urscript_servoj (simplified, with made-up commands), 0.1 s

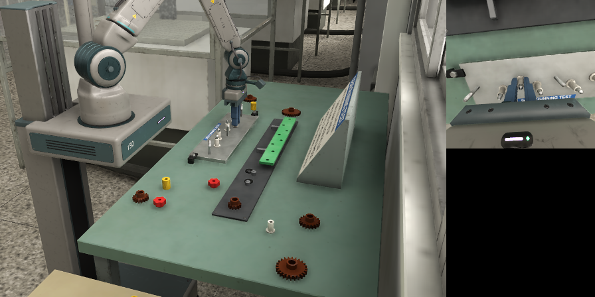R joints -57 40 -12 118 18 24 32, 361 321 35, 0 0 -100, -2 -100 0, 13. Torso joints 593. Base. Camera 783 -1083 632, -29 86 -43, 95 31 0
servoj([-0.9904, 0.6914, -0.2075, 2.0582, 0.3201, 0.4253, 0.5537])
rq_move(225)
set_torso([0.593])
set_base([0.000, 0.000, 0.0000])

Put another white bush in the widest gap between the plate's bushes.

servoj([-0.9887, 0.6876, -0.2060, 2.0622, 0.3162, 0.4246, 0.5475])
rq_move(190)
set_base([0.000, 0.000, 0.0002])
